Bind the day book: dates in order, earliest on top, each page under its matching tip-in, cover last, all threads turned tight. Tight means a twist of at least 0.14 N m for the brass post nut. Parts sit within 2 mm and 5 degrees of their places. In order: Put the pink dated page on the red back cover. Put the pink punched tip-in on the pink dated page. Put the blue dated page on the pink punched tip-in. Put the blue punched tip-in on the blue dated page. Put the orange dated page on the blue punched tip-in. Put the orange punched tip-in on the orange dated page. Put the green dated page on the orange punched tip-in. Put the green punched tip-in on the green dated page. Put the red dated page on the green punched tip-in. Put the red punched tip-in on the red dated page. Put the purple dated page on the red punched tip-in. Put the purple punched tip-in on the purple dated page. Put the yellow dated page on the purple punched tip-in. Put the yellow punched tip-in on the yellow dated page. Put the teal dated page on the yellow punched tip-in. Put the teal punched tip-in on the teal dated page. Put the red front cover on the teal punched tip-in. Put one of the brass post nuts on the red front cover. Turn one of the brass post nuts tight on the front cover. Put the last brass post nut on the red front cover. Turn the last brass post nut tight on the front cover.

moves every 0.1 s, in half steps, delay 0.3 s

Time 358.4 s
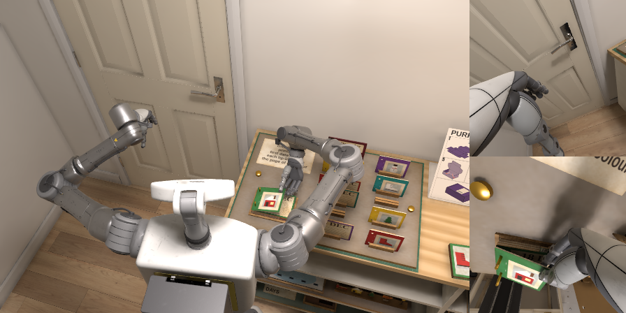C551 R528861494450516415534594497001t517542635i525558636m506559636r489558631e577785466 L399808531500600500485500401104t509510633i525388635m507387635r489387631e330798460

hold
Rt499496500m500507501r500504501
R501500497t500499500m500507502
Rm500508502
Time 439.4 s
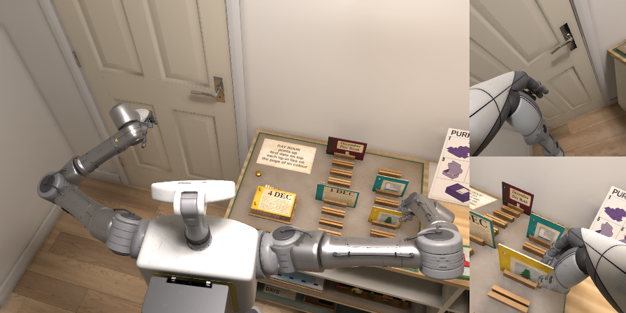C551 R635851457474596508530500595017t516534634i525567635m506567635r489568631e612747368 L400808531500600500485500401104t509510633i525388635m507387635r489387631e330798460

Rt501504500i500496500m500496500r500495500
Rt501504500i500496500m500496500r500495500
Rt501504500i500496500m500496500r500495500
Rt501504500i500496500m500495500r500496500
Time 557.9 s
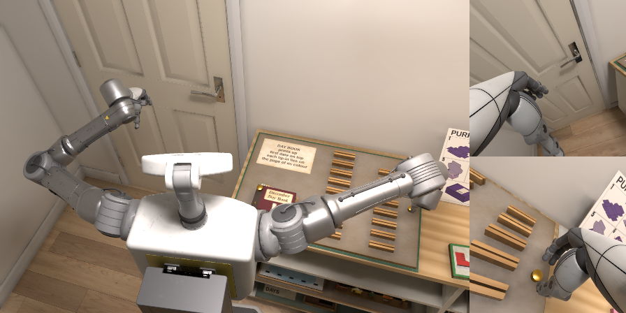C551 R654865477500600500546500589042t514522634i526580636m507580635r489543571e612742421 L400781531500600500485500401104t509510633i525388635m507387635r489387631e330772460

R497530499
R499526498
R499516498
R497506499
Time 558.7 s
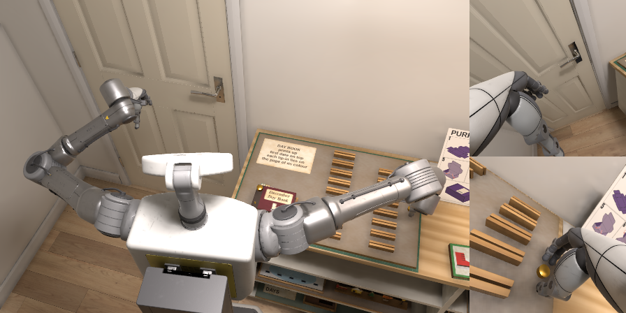C551 R654872477500600500546500589042t514522634i526580636m507580635r489543571e612749422 L400781531500600500485500401104t509510633i525388635m507387635r489387631e330772460

R497496499
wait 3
Rt501504500i500497500m500497500
Rt501507500i500493500m500494500
Rt502510500i500491500m500491500
Rt502511500i500490500m500490500
Rt501504500i500494500m500495500
Rt500503500i500494500m500494500
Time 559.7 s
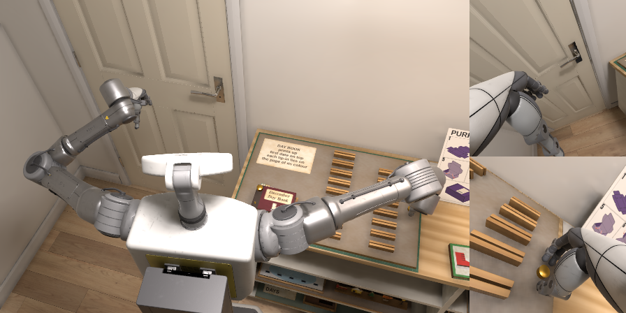C551 R654872477500600500546500589035t514525634i526577636m507577635r489543571e612749422 L400781531500600500485500401104t509510633i525388635m507387635r489387631e330772460

Rt500502499i499497499m500499499
Rt501507498i499496499m499497499r500501498
Rt501509497r500500497
Rt501510498i499495499m500497499r500500497
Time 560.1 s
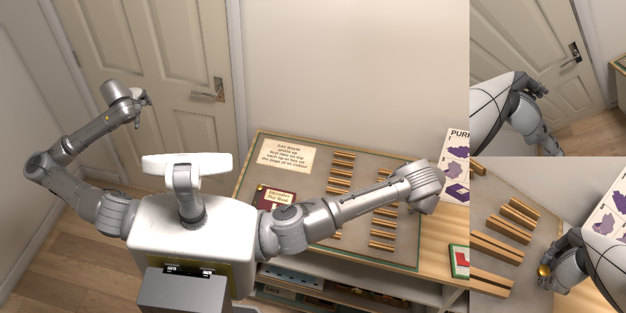C551 R654872477500600500546500589020t515532635i526569636m507568636r489543571e612749422 L400781531500600500485500401104t509510633i525388635m507387635r489387631e330772460

Rt500508498r500500497
Rt500505499i499495498m500498499r500500497
Rr500500497
R497492499t500505499r500500497
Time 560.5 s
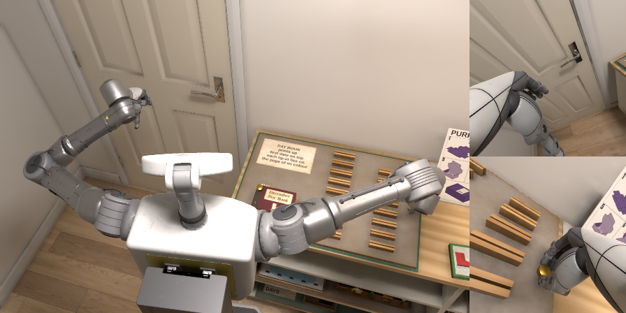C551 R654872477500600500546500589018t516534634i526569636m506567635r489543569e612749422 L400781531500600500485500401104t509510633i525388635m507387635r489387631e330772460

R497478497t500506498i499496499r500501498
R497458497
R495428498
R478412499t500506499r500501499
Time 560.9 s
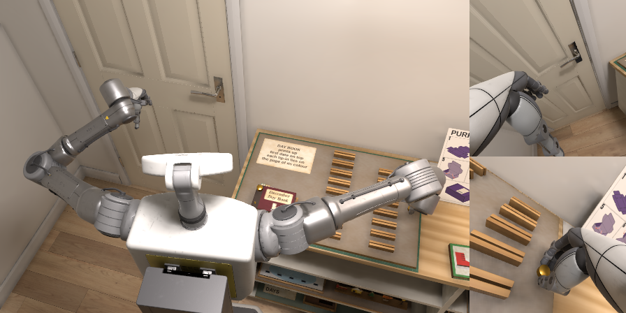C551 R654872477500600500546500589018t516533634i526568635m506567635r489543565e612749422 L400781531500600500485500401104t509510633i525388635m507387635r489387631e330772460

R441428499500496500500t500507499
R404456500498492501500t500508499i499495499
R387474501498492501500t500509498r500501499
R383480503501492502500t500508497i499494498m500497499r500501498
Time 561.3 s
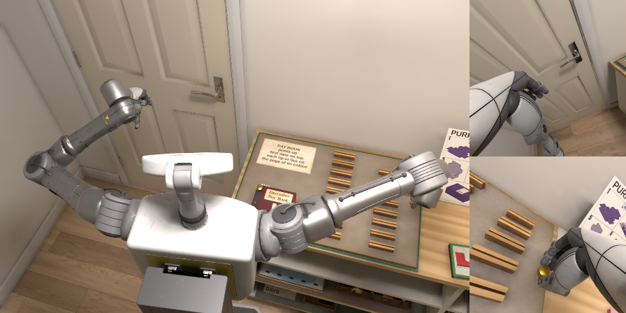C551 R652859477500600501546499589018t516533634i526568636m506567635r489545564e612737419 L400781531500600500485500401104t509510633i525388635m507387635r489387631e330771460

R383488501501490502500t500508497e515516443
R383494501498490501500t500508498e511522465
R383498501498490501500t499508498r500501499e505518491
R382498503501490502500t499508498e501514508
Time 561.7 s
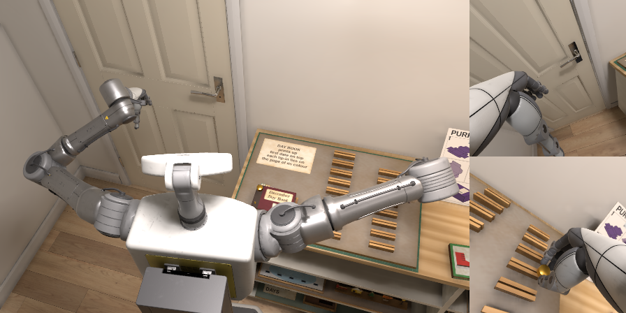C551 R634853478501600500542499591018t516534634i526569636m506567635r489546563e614730407 L400782531500600500485500401104t509510633i525388635m507387635r489387631e330772460

R382498503501492502500t499509498e499514522
R383498503500492500500t499509498m500498500
R383498503500490500500t499509498
R383500501501490502500t499509498
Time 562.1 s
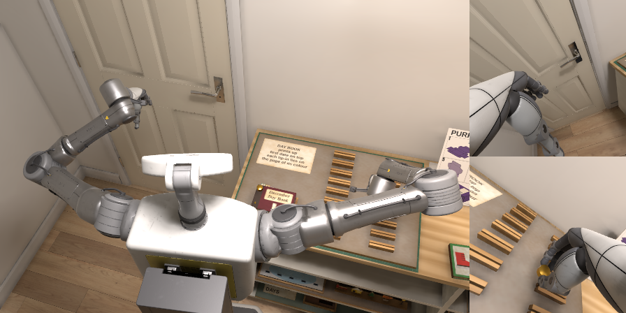C551 R607852478500600500534500594018t516533634i526568635m506567635r489547561e616734402 L400781531500600500485500401104t509510633i525388635m507387635r489387631e330772460

R385498502501492502500t499508498
R385498502500492500500t499508498e485528565
R383498503500490500500t499508498e480528574
R383500503500490500500t499508498e474532581
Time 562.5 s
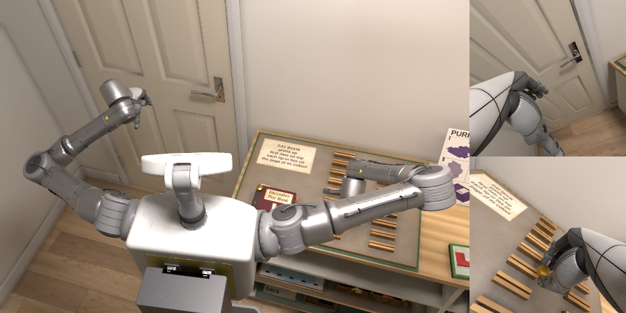C551 R583852479500600500529500596018t516533634i526568635m506567636r489547560e615737409 L400782531500600500485500401104t509510633i525388635m507387635r489387631e330771460

R385500502498490501500t499508498
R385498502500492500500t499508498
R385498502500492500500t499508498
R384500500500490500500t498508498
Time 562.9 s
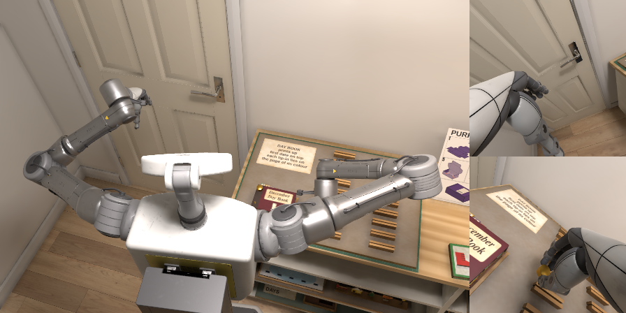C551 R559852480500600501523499597018t516533634i526568635m506567636r489547560e612744423 L400782531500600500485500401104t509510633i525388635m507387635r489387631e330771460

R385500502500490500500t498508498e437544591
R385498502501492502500t498508498e430540589
R383498503501492502500t498509498
R390498502500488500500t498509498
